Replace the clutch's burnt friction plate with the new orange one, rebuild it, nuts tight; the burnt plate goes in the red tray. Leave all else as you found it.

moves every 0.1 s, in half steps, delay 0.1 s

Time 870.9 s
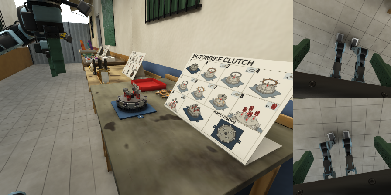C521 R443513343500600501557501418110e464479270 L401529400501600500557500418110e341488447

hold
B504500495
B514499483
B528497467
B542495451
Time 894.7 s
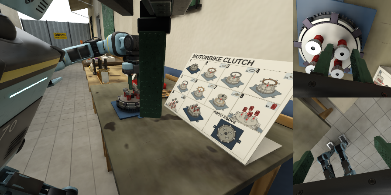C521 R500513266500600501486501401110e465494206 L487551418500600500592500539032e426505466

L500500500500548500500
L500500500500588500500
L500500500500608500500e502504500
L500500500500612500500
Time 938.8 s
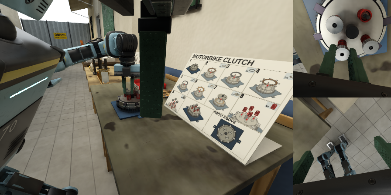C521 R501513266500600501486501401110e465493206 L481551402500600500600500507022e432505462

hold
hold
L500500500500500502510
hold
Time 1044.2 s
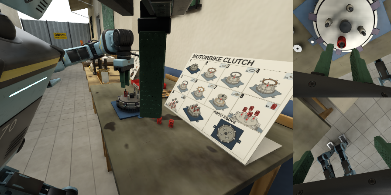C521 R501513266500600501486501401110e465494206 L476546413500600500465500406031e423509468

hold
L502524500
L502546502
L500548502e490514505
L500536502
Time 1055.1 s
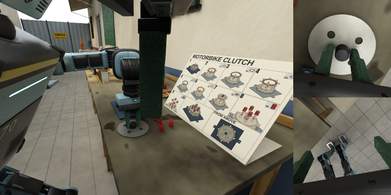C521 R501513266500600501486501401110e465494206 L489571363500600500409500458035e460516436

hold
L500490500
L500470500500496500500
L500446500500488500492
L500426500500480500500
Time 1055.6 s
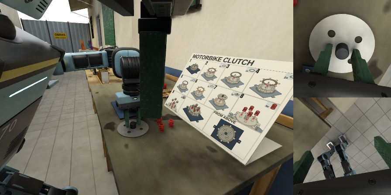C521 R501513266500600501486501401110e465494206 L489569363500600500410500457035e460514436

L497414508502476500500
L488412521500474500500
L474428543500472500500e468460537
L460458566500472500500e452474559
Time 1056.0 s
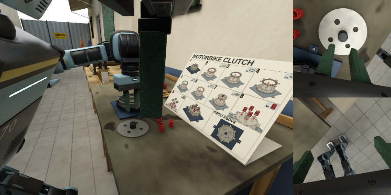C521 R501513266500600501486501401110e465494206 L488551365500600500418500442027e458506437

L452482581500474502500e439492574
L448496586500474502500e431502577
L448500586500474500500
L448500586500474500500
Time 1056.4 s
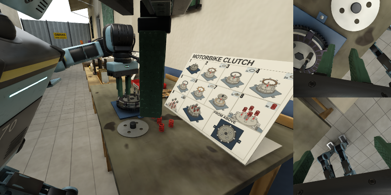C521 R501513266501600501486501401110e465494206 L478546381500600500432500427027e446503451

L450506579500472502500
L457514571500472502500
L469522551502474502500
L484530526502474502500
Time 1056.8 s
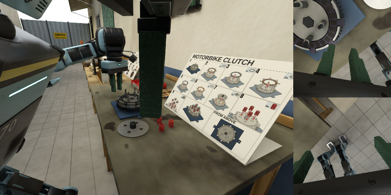C521 R500513266500600501486501401110e465494206 L467547398500600499448500415027e429506465

L495526507500454500500e488506505
L500512500500420500500e492492503
L502502500502396500500
L500500500502390500500
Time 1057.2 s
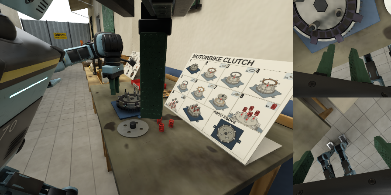C521 R501513266500600501486501401110e465494206 L465552402500600500483500401027e424507467

L500500500500414500500
L500498500500456500500
hold
L500500500
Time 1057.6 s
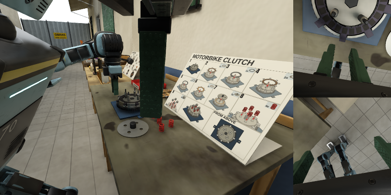C521 R501513266500600501486501401110e465494206 L465552402500600500542500409027e424506467

hold
L500514502
L500536502
L500548502e496514504
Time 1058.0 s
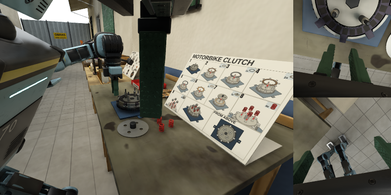C521 R501513266500600501486501401110e465494206 L466554402500600500542500409027e424507467

L500542500
L500528500
L500514500
hold
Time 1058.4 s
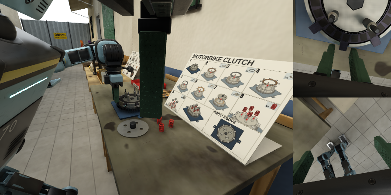C521 R501513266500600501486501401110e465494206 L465561402500600500542500409027e424510467

hold
L500500500500500500473
hold
hold
hold
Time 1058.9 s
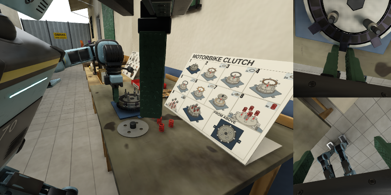C521 R501513266500600501486501401110e465494206 L466562402500600500542500409013e424510467

hold
hold
L500480498
L500456498
L502438500
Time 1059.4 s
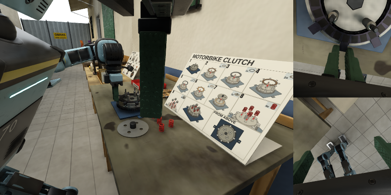C521 R501513266500600501486501401110e465494206 L466559402500600500542500409012e424510467

L503434506
L507440525500496500500
L515452551500492500500
L524472576500490500500
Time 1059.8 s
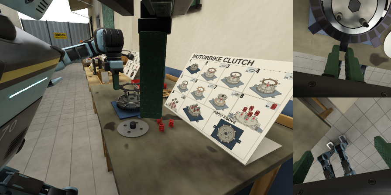C521 R501513266500600501486501401110e465494206 L467546406500600500544500410012e423505467

L528492596500490500500e454510519
L530502601500492500500e454512519
L531500605502492500500e463512514
L530500603502492500500e469512511
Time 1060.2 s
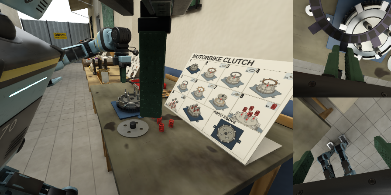C521 R501513266501600501486501401110e465494206 L472543426500600499550500413012e413507471

L530500603502490498500
L532500603502490498500
L530502603502490500500
L532502603502492500500
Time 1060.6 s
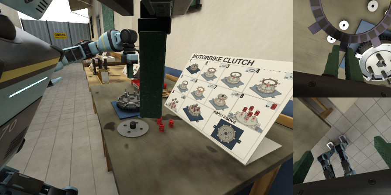C521 R501513266500600501486501401110e465494206 L479543448500600499556500417012e408509473

L532500603502492500500
L532500603502492498500e514496497
L532500603502490498500e523492494
L532504603502490500500e531492489
